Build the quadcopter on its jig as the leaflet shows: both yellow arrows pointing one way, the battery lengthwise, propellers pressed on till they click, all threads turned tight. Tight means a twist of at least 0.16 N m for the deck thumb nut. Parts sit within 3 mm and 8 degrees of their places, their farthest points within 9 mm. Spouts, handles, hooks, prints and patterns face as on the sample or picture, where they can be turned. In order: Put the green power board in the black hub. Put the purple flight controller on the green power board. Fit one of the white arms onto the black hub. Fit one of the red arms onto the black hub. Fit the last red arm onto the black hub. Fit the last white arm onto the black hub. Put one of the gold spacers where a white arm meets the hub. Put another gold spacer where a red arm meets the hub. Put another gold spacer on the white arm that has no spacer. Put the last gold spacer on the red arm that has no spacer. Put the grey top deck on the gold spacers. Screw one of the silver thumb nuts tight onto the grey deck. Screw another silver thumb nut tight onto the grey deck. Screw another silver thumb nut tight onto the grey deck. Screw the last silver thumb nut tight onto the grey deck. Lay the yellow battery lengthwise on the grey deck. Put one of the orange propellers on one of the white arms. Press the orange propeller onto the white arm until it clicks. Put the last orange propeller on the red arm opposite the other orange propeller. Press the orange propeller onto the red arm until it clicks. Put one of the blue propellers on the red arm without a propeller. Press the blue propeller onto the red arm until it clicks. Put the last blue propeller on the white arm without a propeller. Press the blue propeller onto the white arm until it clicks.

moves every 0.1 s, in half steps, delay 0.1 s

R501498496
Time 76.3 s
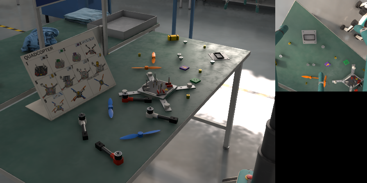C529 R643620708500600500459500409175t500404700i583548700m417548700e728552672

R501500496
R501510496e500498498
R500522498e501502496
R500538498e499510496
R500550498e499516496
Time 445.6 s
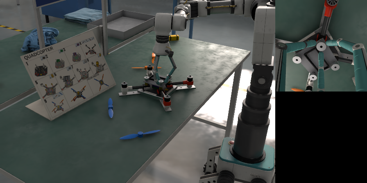C529 R526682604500600500400500498030t500479699i518511699m482511699e567617685

R502498498500352500500e499484504
R500498498500352500500
R500498498500352500500
R500498498502352500500
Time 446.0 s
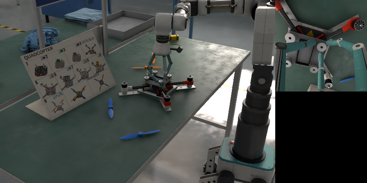C529 R526682603500600500435500424031t500478699i519511699m481511699e566615686

R502498498502352500500
R503498496502352500500
R503498496500352498500e500490500
R500498498500352498500
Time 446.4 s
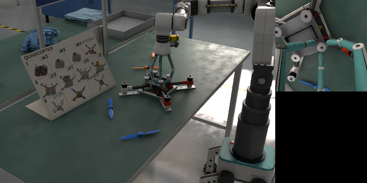C529 R526682603500600500514500401031t500478699i519511699m481511699e566614686

R500498498500352500500
R500498498500352500500
R502498498500352500500
R502498498500352500500e500492500
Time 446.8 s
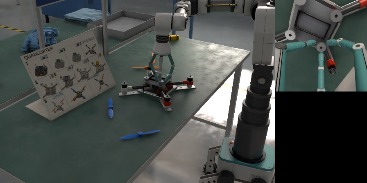C529 R526682603500600500583500445031t500478699i519511699m481511699e566612686

R502500498500356500500
R500502498500374500500
R500504498500402500500
R500504498500438500500
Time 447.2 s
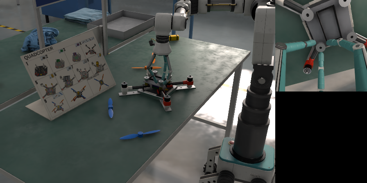C529 R526682603500600500598500519031t500478699i519511699m481511699e566611686

hold
hold
hold
hold
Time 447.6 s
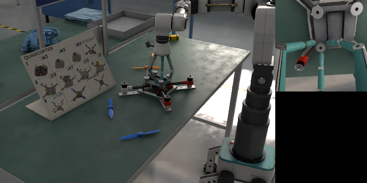C529 R526682603500600500592500538031t500478699i518511699m481511699e566612686

R500500498500502500500t500501500i499498500m502499500
R500500498500508500500t500504500i497497500m504498500
R500500498500528500500
R503500496500552502500t500504500i497498500m504498500
R503500496500588502500t500504500i497498500m504498500e500500502
